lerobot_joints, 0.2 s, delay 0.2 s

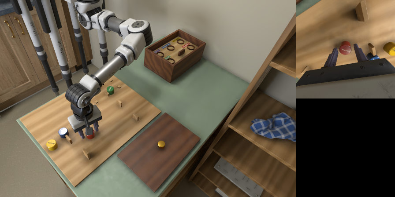R joints 0 102 99 91 77 81 -74, 633 -390 41, 0 0 -100, -25 -97 0, 50. Torso joints 624. Base. Camera 1053 -613 770, -37 54 -76, 78 62 7
{"j1.pos": 0.1, "j2.pos": 102.4, "j3.pos": 99.5, "j4.pos": 91.0, "j5.pos": 77.4, "j6.pos": 80.7, "j7.pos": -74.4, "grip.pos": 46, "t1.pos": 623.6, "forward.pos": 0.0, "left.pos": 0.0, "turn_left.pos": 0.0}

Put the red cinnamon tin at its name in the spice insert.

{"j1.pos": 0.1, "j2.pos": 102.1, "j3.pos": 99.8, "j4.pos": 91.1, "j5.pos": 77.8, "j6.pos": 80.4, "j7.pos": -74.5, "grip.pos": 29, "t1.pos": 623.6, "forward.pos": 0.0, "left.pos": 0.0, "turn_left.pos": 0.0}
